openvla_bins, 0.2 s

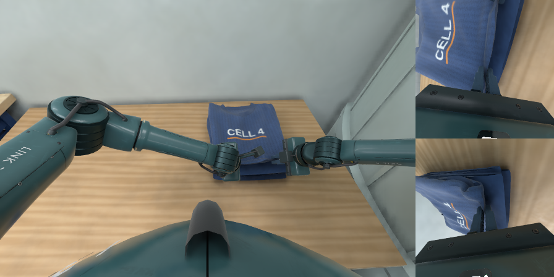R 236 73 667, -30 20 93, 5 98 -19, 6. L 91 87 658, 25 19 95, 5 98 -20, 7. Base. Head 0 48. Camera 1431, 0 -67 -74

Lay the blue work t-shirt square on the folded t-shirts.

128 129 127 126 127 128 0 128 129 127 126 128 128 15 128 128 128 128 128
